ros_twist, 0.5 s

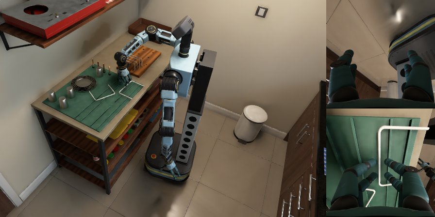R 458 -23 897, -15 3 -99, -96 22 16, 17, tips 19 -17 131, 19 16 131, -19 16 131, -19 -16 131. L -63 328 450, -31 -5 -95, 70 -68 -19, 112, tips 19 66 131, 19 -66 131, -19 -66 131, -19 66 131. Base. Camera -93 1318 2128, 12 -69 -72, -96 -27 10

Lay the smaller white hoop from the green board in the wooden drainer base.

right_twist: {linear: {x: 0.000, y: 0.000, z: 0.089}, angular: {x: 0.00, y: 0.00, z: 0.01}}
right_gripper: {position: 0.015}
right_thumb: {thumb_x: 0.000, thumb_y: 0.000, thumb_z: 0.000}
right_index: {index_x: 0.000, index_y: 0.000, index_z: 0.000}
right_middle: {middle_x: 0.000, middle_y: 0.000, middle_z: 0.000}
right_ring: {ring_x: 0.000, ring_y: 0.000, ring_z: 0.000}
left_twist: {linear: {x: 0.000, y: 0.000, z: 0.000}, angular: {x: 0.00, y: 0.00, z: 0.00}}
left_gripper: {position: 0.112}
left_thumb: {thumb_x: 0.000, thumb_y: 0.000, thumb_z: 0.000}
left_index: {index_x: 0.000, index_y: 0.000, index_z: 0.000}
left_middle: {middle_x: 0.000, middle_y: 0.000, middle_z: 0.000}
left_ring: {ring_x: 0.000, ring_y: 0.000, ring_z: 0.000}
cmd_vel: {linear: {x: 0.000, y: 0.000}, angular: {z: 0.000}}
